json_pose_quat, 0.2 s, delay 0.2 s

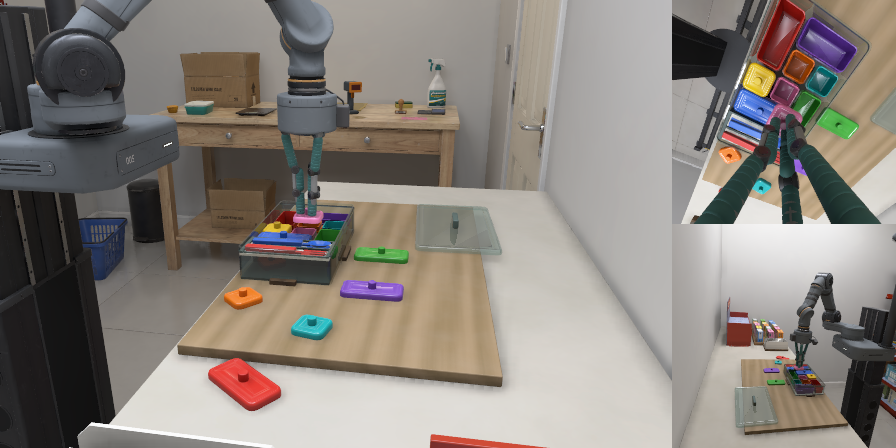R 422 96 114, -1 0 -100, 31 95 0, 11. Base. Camera 644 -830 409, -17 93 -33, 98 18 0
{"arm": {"position": [0.422, 0.096, 0.114], "rotation": [0.003, -0.158, -0.987, 0.000], "gripper": 0.011}, "base": [0.000, 0.000, 0.000]}

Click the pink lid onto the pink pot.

{"arm": {"position": [0.407, 0.126, 0.103], "gripper": 0.000}}
